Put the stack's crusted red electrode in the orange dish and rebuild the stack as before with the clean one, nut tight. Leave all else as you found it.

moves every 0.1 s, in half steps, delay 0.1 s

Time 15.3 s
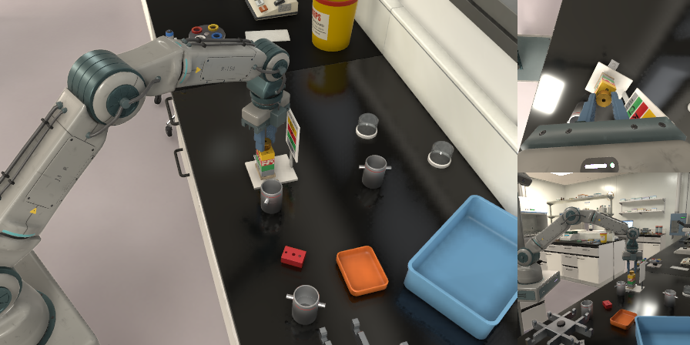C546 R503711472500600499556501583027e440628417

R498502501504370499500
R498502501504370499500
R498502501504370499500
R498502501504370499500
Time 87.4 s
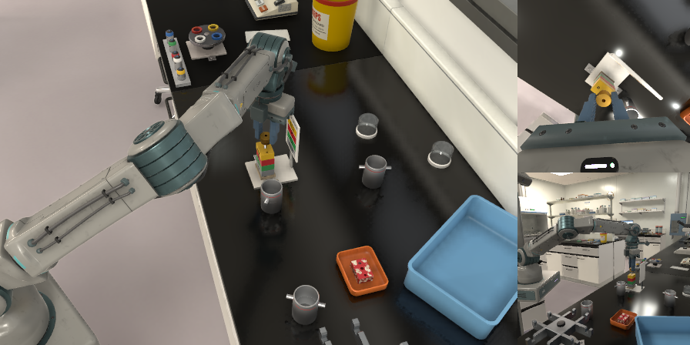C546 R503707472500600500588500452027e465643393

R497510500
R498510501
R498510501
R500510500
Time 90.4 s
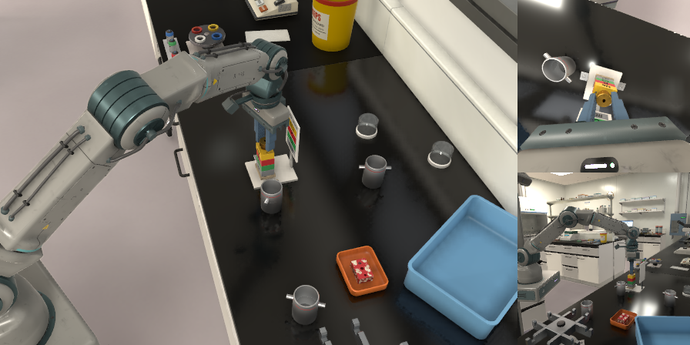C546 R503711472501600500448501585027e450630406

R498504501498628504500
R498504501498630504500e485498519
R498504501498630504500
R498504501498630504500
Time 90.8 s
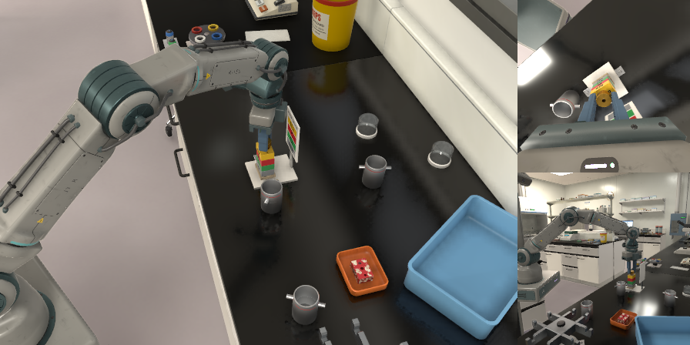C546 R503711472500600500533500594027e446628410

R498504501497630503500
R500504500497630503500
R500504500498630504500
R500504500498630504500
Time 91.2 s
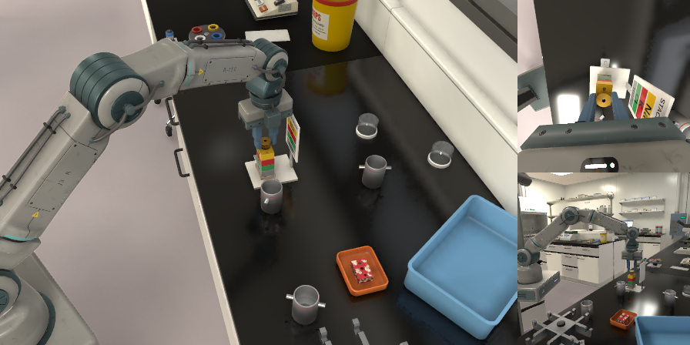C546 R503710472501600501594499533027e441627414

R499504498498624504500e487504519
R499504498498598504500
R499504498498568504500
R499504498498552504500
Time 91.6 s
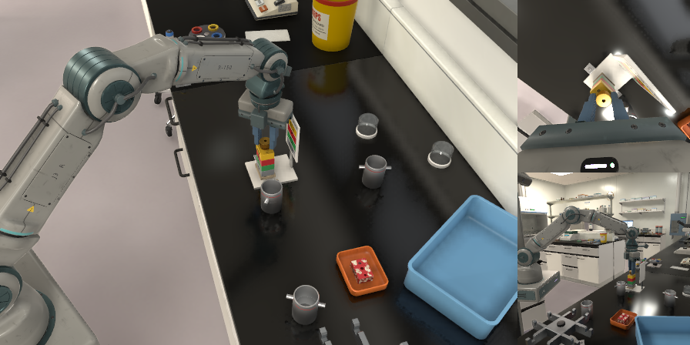C546 R503710472501600501589499454027e438627418

R499504498500546503500e490506516
R499506498500546503500e472512538
R499506498500538503500e463516549
R499504498
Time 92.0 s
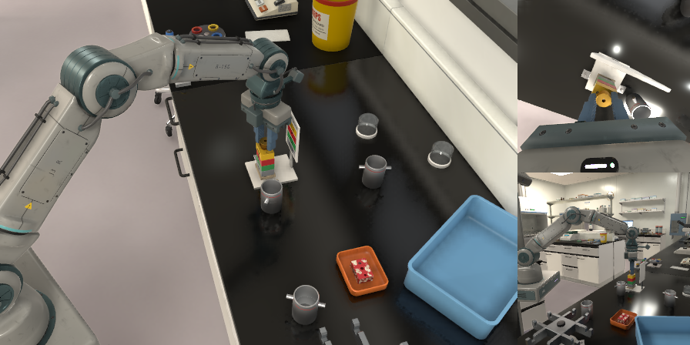C546 R503710472501600500568500427027e435628422

hold
hold
R500500500500500500500
hold
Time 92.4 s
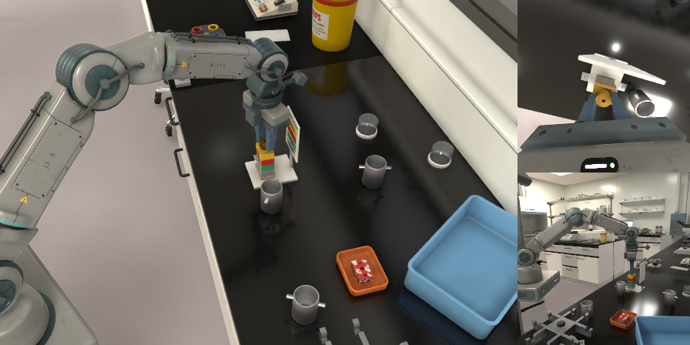C546 R503710472501600500561500420027e432630426

hold
hold
R499502498500448500510
R499504498500400500509
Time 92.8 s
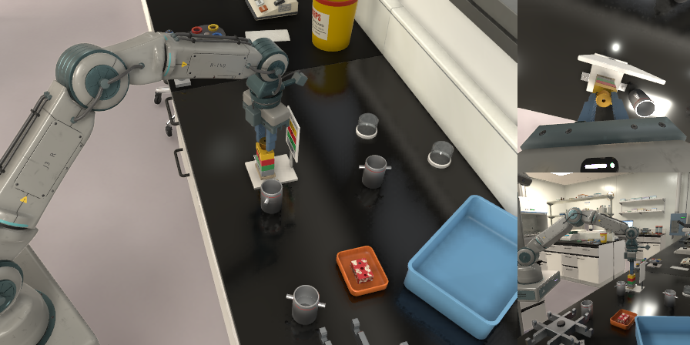C546 R503710472501600500561500421029e432630426

R499504498502372499500
R500502500502370499500
R498500501502370499500
R500500500502370499500
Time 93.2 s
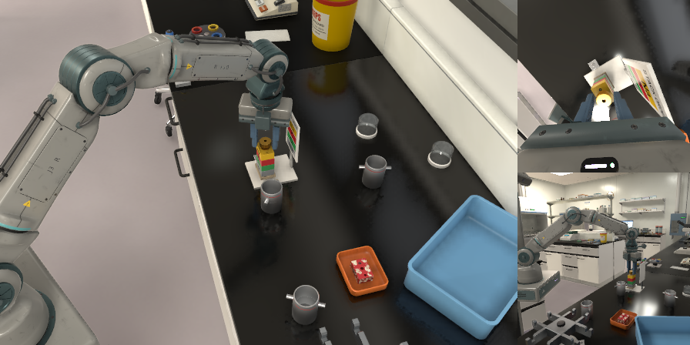C546 R503711472500600500600500496036e435628423

R500500500502370499500
R500498500502370499500
R500498500502370499500
R500498500502370499500
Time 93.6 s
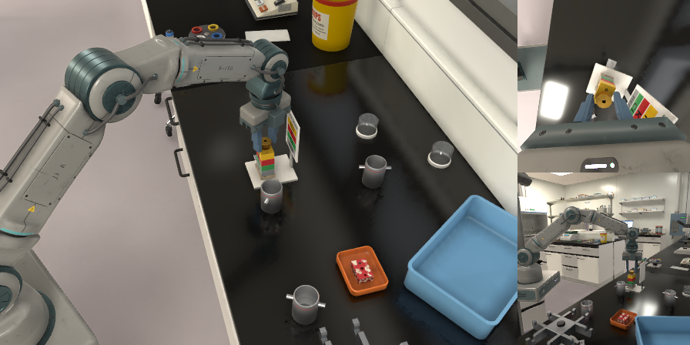C546 R503711472500600500566500575036e439628418

R500500500502370499500
R500500500502370499500
R500500500502372499500
R500500500502372499500
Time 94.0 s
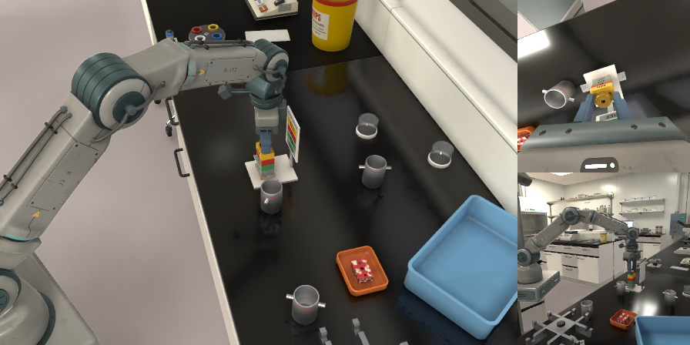C546 R503711472500600500483500599036e442628414

R500500500502370499500
R500500500502370499500e527508473
R500500500503370497500
R500500500503370497500
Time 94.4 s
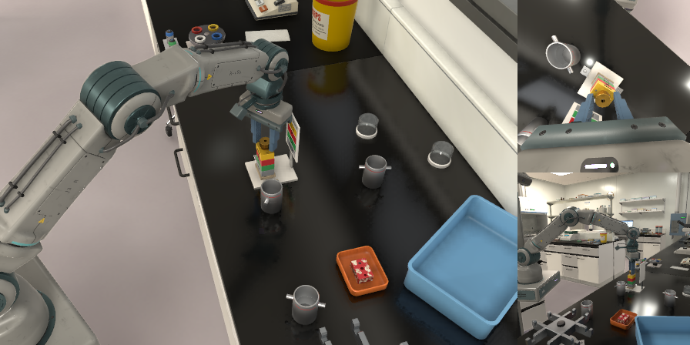C546 R503711472500600500413500549036e447629410

R499500498502370499500
R499500498502370499500
R500500500502370499500
R500500500503370497500
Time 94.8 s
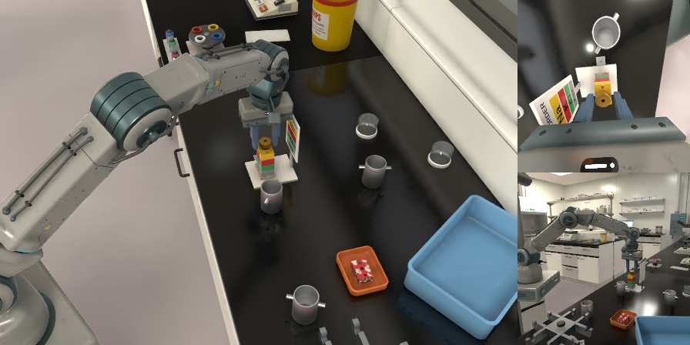C546 R503711472500600500407500462036e451630405

R500500500503370497500
R500500500503372497500
R500500500503372497500
R500500500503370497500
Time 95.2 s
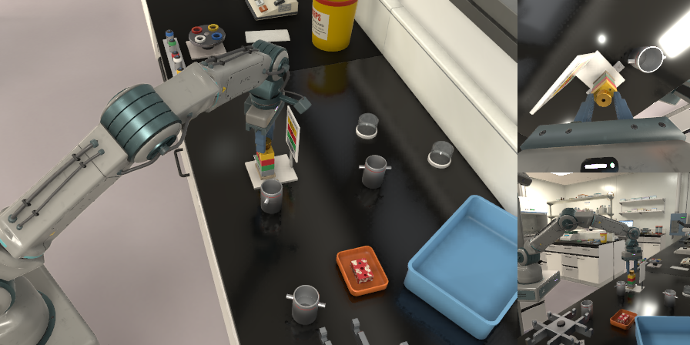C546 R503711472500600500471500404036e455633401

R500498500503370497500
R500500500502376499500
R500500500500404497500
R500500500502432499500
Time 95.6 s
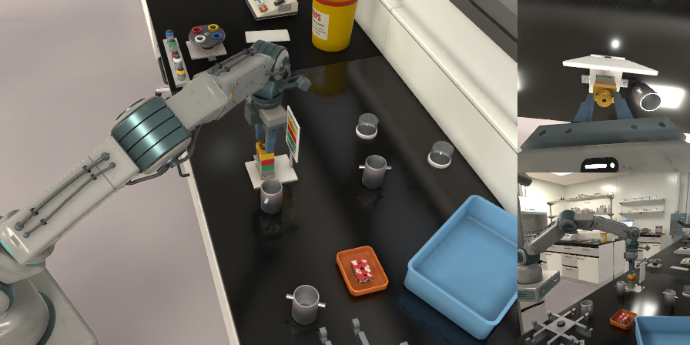C546 R503711472500600500554500416036e459636398

R500500500502452499500e512512489
R500500500502456499500
R500500500500456500500
R497500500500460500500e525532483
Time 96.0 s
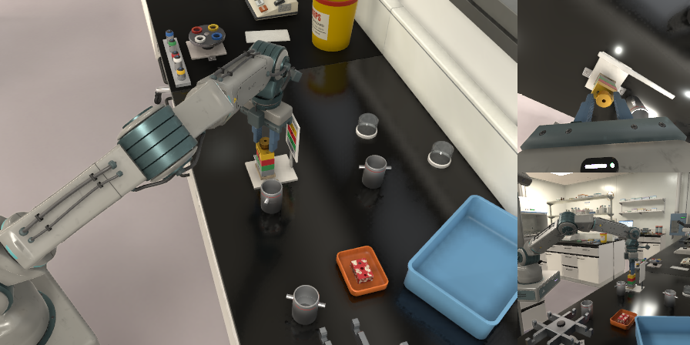C546 R503712473500600500580500440036e461638396

R502500499500476500500e528536478
hold
hold
hold
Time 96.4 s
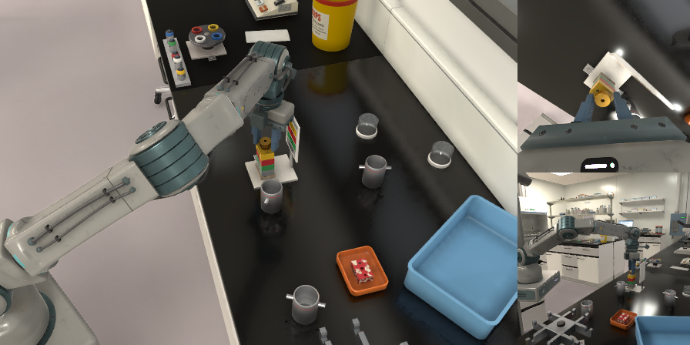C546 R503712472500600500588500452036e465643393

R498500501500508500464
R497500500500550500500
R497500500498596501500
R497500500497624503500
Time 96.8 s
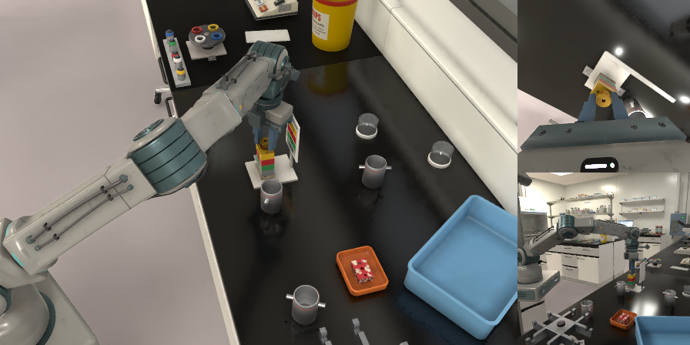C546 R503712472500600500576500435027e465642394

R497500500498630504500e484482512
R497500500498630504500
R497500500497630503500
R496500501498630504500
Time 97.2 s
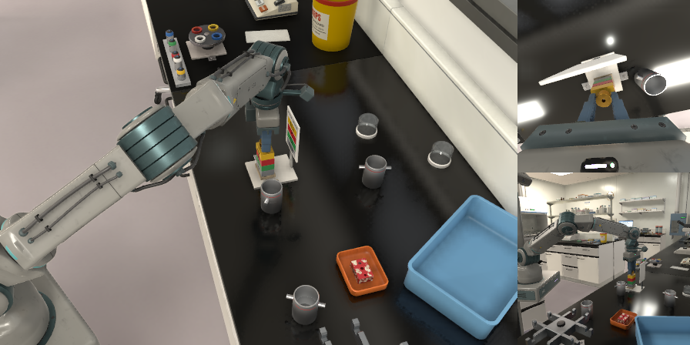C546 R503712472500600501498501400027e461638396

R496500501497630505500
R496500501497630505500e483488517
R496500501495630504500
R496500501495630504500
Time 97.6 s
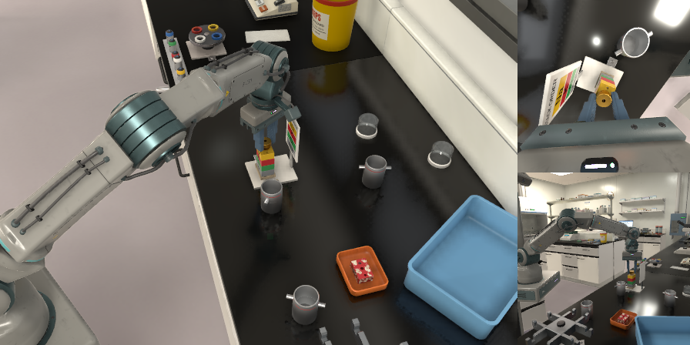C546 R503711472501600501421501439027e457634399

R496500501497630505500
R496500501497630505500
R496500501497630505500
R496500501498630507500e486494518
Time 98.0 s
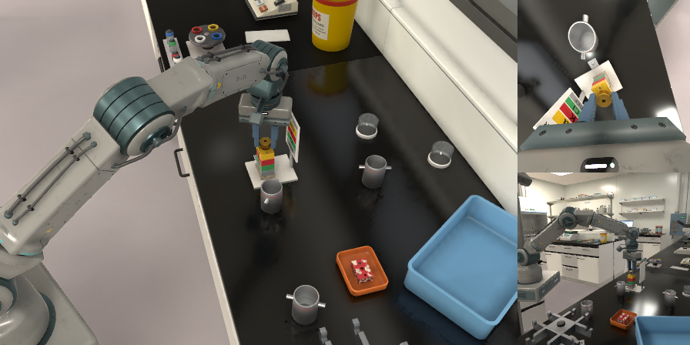C546 R503711472501600500403501524027e452631403

R496500501500630506500
R496500501500630506500
R496500501500630506500
R496500501500630506500
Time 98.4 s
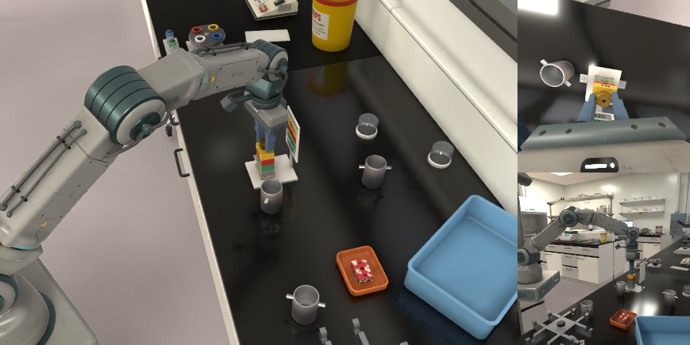C546 R503711472501600500458501591027e449629407

R496500501498628504500
R496500501498630504500
R496500501498630504500e482498519
R496500501497630503500
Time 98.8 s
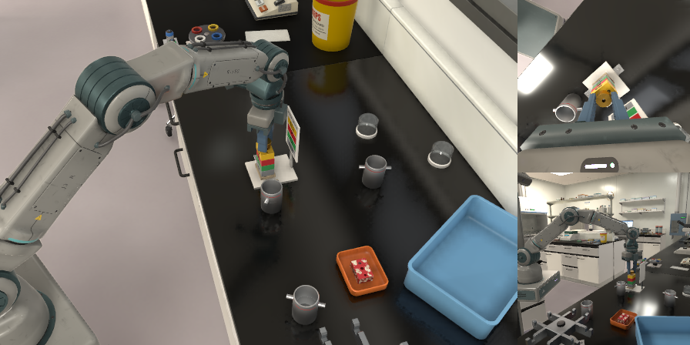C546 R503711472500600501544499590027e444628412

R496500501497630503500
R496500501498630504500
R496500501498630504500
R496500501497630505500
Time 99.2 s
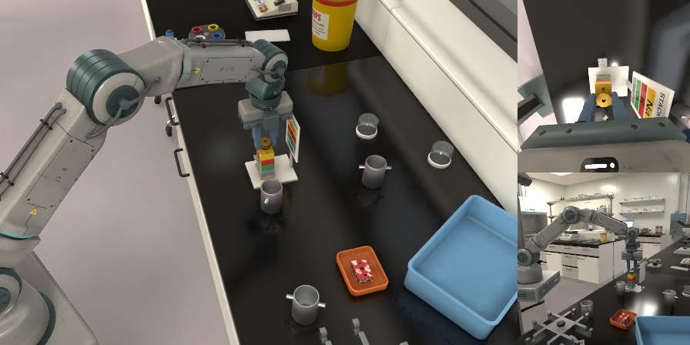C546 R503711472501600501598499522027e440627416

R497500500497624505500e489506521
R497500500498598504500
R498500501500568503500
R498500501500550503500
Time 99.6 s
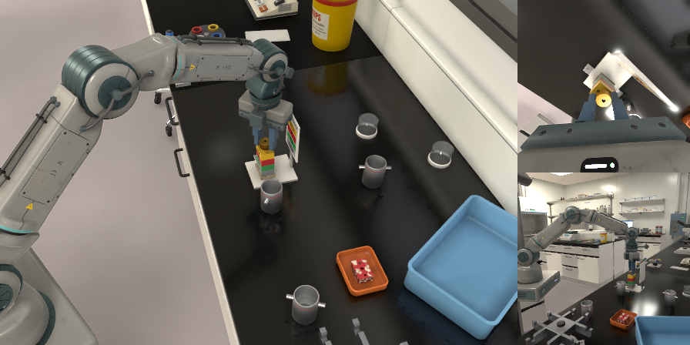C546 R503711472501600500586499449027e437627420

R498500501500546503500
R497502500500546503500e478510527
R497502500500538503500e469516541
hold
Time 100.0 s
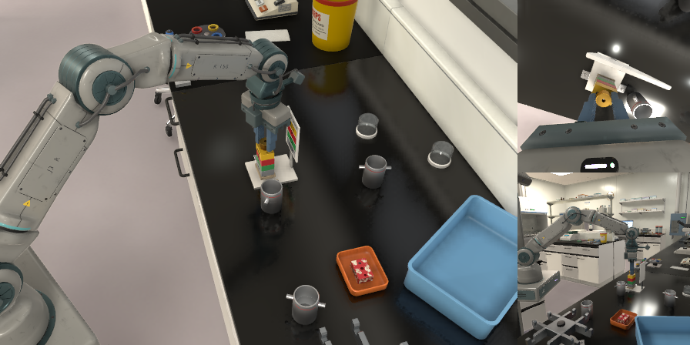C546 R503711472501600500565499424027e434628423

hold
hold
R498502501501450502510
R498502501501400502509
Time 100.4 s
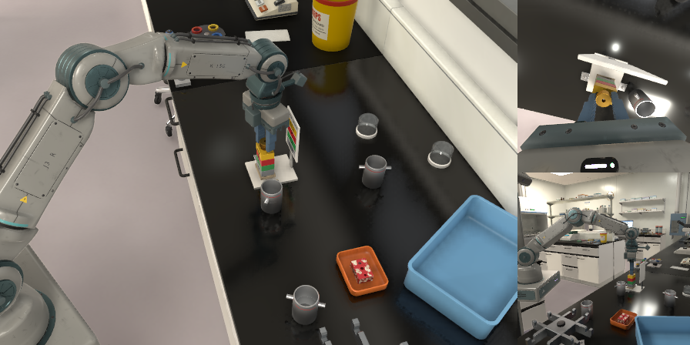C546 R503711472501600500562500421027e431630426

R500500500502372499500
R500498497502370499500
R499498498502370499500
R500500500502370499500
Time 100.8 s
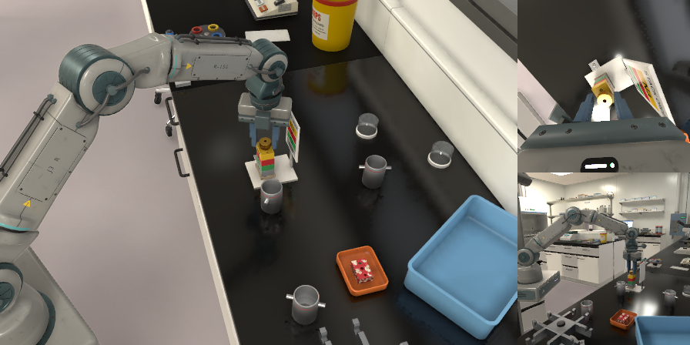C546 R502711472500600500600500496036e435628423

R501500502502370499500
R500500500502370499500
R500500500502370499500
R500500500503370497500
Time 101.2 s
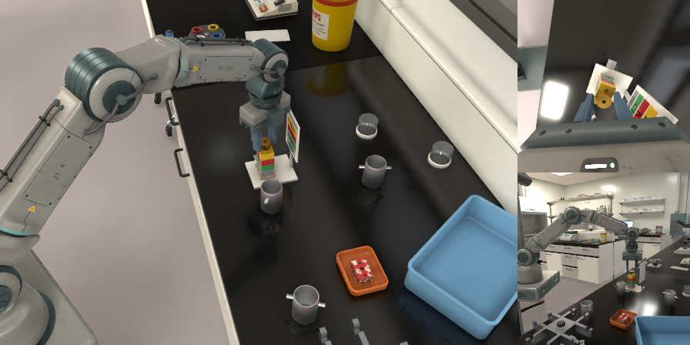C546 R502711472500600500566500575036e439628418

R500498500502370499500
R499500498502370499500
R500500500502372499500
R500500500502372499500
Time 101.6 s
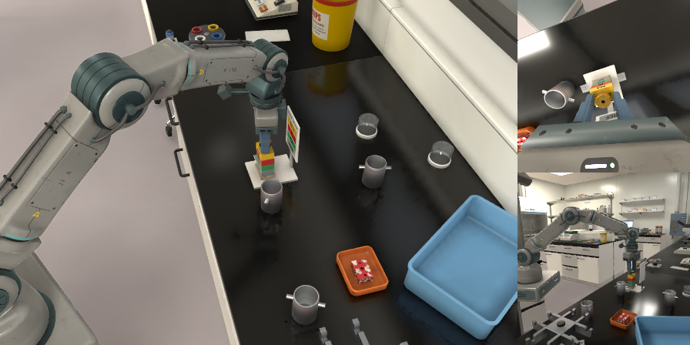C546 R502711472500600500483500599036e442628414

R500500500502370499500
R500500500502370499500
R500500500503370497500
R500500500503370497500
